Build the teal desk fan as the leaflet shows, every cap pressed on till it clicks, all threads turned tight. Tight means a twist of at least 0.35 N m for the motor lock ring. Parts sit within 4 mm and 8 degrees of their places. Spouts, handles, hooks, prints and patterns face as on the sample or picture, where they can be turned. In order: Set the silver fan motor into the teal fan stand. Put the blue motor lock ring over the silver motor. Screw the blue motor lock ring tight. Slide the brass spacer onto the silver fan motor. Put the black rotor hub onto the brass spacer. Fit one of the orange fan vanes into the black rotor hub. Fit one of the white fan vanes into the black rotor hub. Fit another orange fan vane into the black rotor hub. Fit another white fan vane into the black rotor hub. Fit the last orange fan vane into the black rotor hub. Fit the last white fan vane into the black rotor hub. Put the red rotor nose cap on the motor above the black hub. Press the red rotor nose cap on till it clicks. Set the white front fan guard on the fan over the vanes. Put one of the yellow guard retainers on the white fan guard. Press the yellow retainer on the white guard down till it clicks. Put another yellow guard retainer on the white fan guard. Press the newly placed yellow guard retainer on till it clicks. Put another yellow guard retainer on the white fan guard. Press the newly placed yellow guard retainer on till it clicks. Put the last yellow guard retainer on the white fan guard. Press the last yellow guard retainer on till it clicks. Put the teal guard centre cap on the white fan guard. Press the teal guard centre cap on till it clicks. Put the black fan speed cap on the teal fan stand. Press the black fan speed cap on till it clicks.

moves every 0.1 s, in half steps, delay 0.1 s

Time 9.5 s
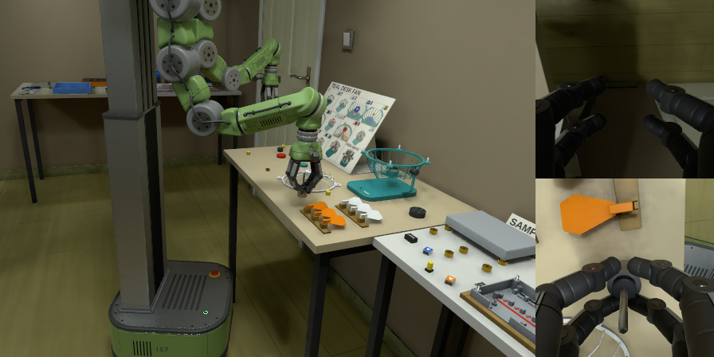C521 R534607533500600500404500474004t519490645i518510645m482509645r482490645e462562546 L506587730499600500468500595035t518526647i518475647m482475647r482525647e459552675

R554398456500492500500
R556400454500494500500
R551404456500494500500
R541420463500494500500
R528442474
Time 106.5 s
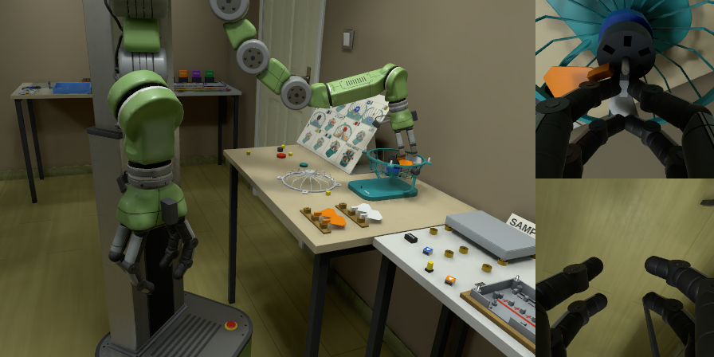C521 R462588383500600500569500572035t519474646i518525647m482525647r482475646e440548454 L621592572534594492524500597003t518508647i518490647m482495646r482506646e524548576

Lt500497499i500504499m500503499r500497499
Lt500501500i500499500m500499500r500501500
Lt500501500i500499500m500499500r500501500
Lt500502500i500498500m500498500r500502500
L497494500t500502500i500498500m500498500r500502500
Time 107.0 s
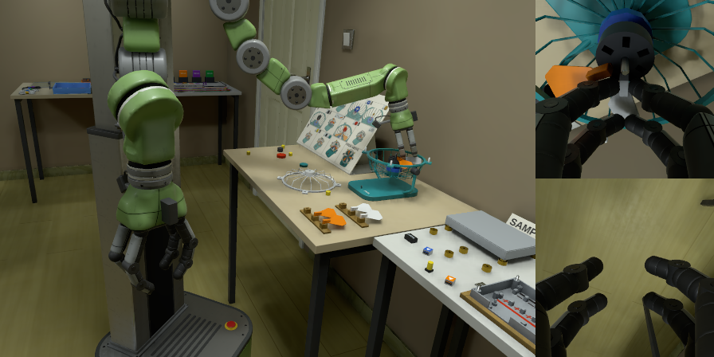C521 R462588383500600500569500572035t519474646i518525647m482525647r482475646e440548454 L621592573534594492524500597007t518510648i518488647m482493646r482508646e524548576

L497484500t500505500i500495500m500494500r500506500
L499474502t500504499i500496499m500494500
L499468502i500499499m500494500r500505500
L499468502
L497478500
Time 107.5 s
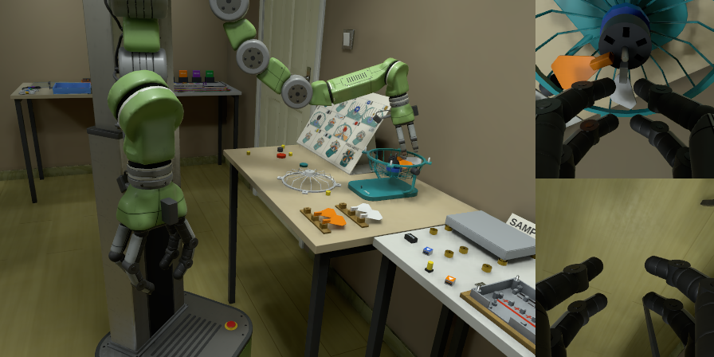C521 R462588383500600500569500572035t519474646i518525647m482525647r482475646e440548454 L621586573534594492524500597015t518515647i518484647m482486646r482514646e524546576

hold
hold
L499500502
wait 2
L476484492500496500500t500501500i500499500m500498500r500502500
L452472478500490500500
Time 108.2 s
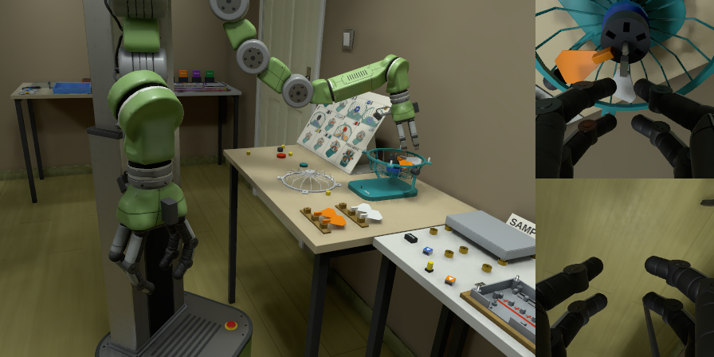C521 R462588383500600500569500572035t519474646i518525647m482525647r482475646e440548454 L619585572534594492523500597014t518515647i518485647m482485646r482515646e524547576

L421478454499484502500t500501500
L401494436500480503500
L392510424500478503500
L392518421500478503500
L394526421500478503500
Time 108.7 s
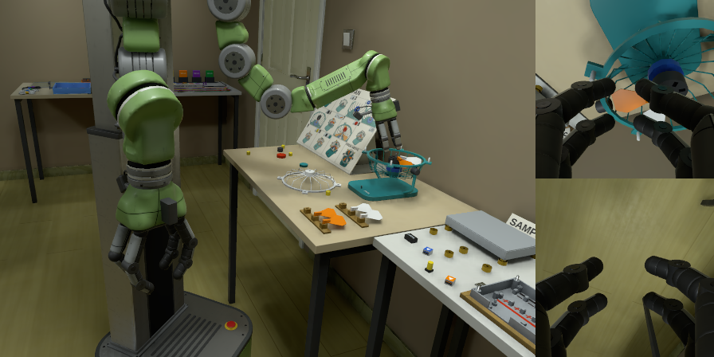C521 R462588383500600500569500572035t519474646i518525647m482525647r482475646e440548454 L596584556534594498506500600016t518516647i518484647m482483646r482516646e505556569

L396530419500478503500
L397532420499478502500
L397534420499478502500
L398538419498478503500
L400540417498478503500
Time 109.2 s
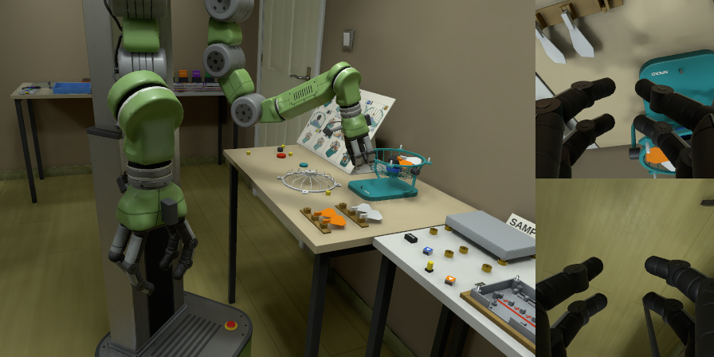C521 R462588383500600500569500572035t519474646i518525647m482525647r482475646e440548454 L569592535533594505486500599016t518516647i518484647m482483646r482516646e486562567

L401542418498480503500
L404544421500480503500
L408546423500480503500
L412546427499482502500
L428540439498486503500
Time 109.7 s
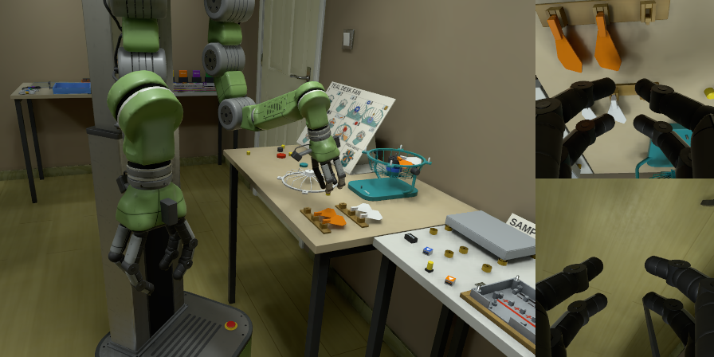C521 R462588383500600500569500572035t519474646i518525647m482525647r482475646e441548454 L545604514530595511468499595016t518516647i518484647m482483646r482516646e479564565

L449530455498490503500
L473516476
L491506493497498500500
hold
hold
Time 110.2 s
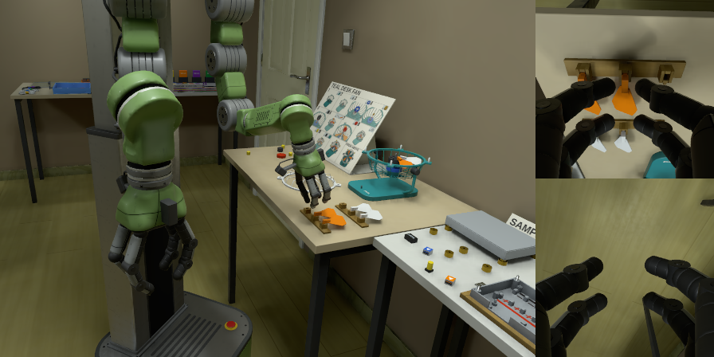C521 R462588383500600500569500572035t519474646i518525647m482525647r482475646e441548454 L538608508529595512463500593016t518516647i518484647m482483646r482516646e478565564

hold
hold
L515514509t500499500i500502500m500501500r500499500
L531528516t500495499i500507498m500507498r500494498
L531538516t500499500i500501500m500501500r500499500
L521536512t500496498i500506498m500506498r500495498
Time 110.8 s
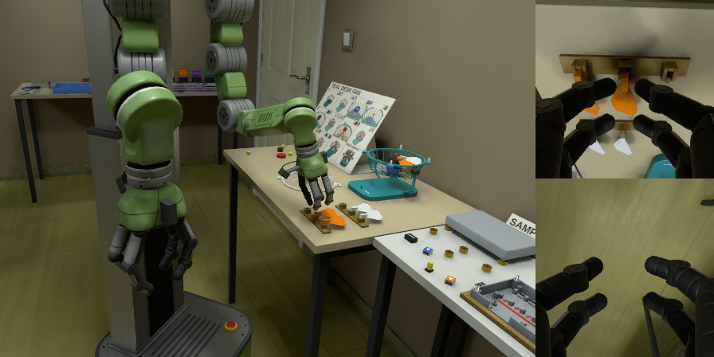C521 R462588383500600500569500572035t519474646i518525647m482525647r482475646e440548454 L543613510528595511463500593009t518513646i518488646m482487645r482513645e479565564

L511524506t500502500i500497501m500498501r500502501
hold
hold
Lt500501501r500501501
Lt500499500i500502500m500502500r500498500
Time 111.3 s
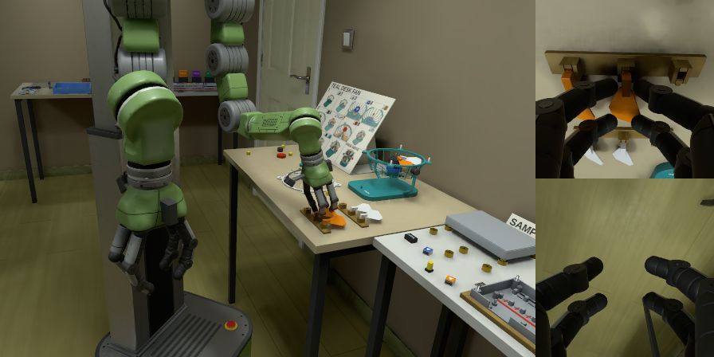C521 R462588383501600500569500572035t519474646i518525647m482525647r482475646e440548454 L544616510529595511463500593013t518515646i518485646m482485646r482515646e479566564

Lt500496500i500505500m500504500r500496500
L498500503r500495500
Lt500496500i500505500m500504500r500496500
Lt500496500i500505500m500504500r500495500
Lt500501500i500501500m500504500r500495500
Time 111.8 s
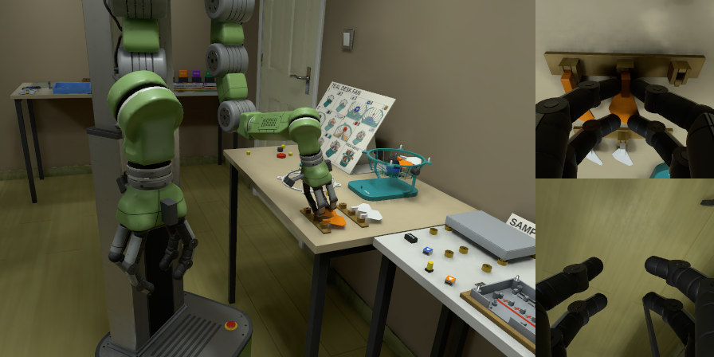C521 R462588383500600500569500572035t519474646i518525647m482525647r482475646e440548454 L544617510529595511463500593005t518511646i518489647m482490646r482510646e479566564

L500500503i500500499m500505500r500495500
Li500500499m500505500r500496500
Lt500496499i500507498m500503498r500497498
L498494503t500492498i500512496m500508496r500492496
L498486503t500489496i500516494m500512493r500488493
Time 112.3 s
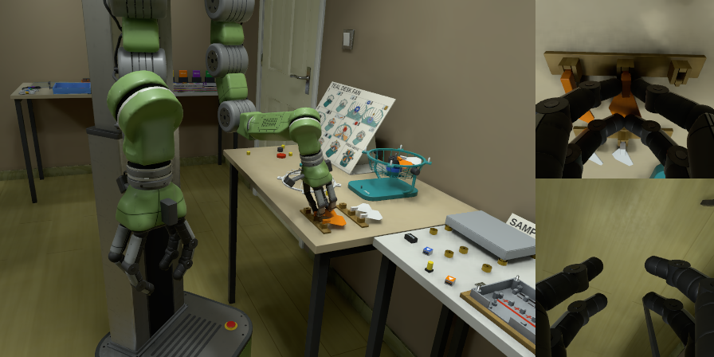C521 R462588383500600500569500572035t519474646i518525647m482525647r482475646e440548454 L544616511529595511463500593004t518511646i518490647m482493646r482506646e479566564

L499470504500498500500i500515493
L505458509i500515493r500488494
L522446530500496500500m500511495
L540440553500492500500
L558436573500488500500
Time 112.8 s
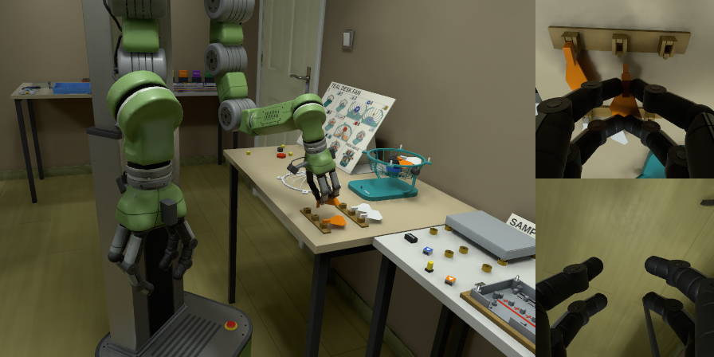C521 R462588383501600500569499572035t519474646i518525647m482525647r482475646e440548454 L548605516528595512460500592003t518510646i518491647m482494645r482505646e480564564

L570438579502486501500
L576442582503486500500
L580446582501486498500
L583448582501488498500
L585450583501486498500
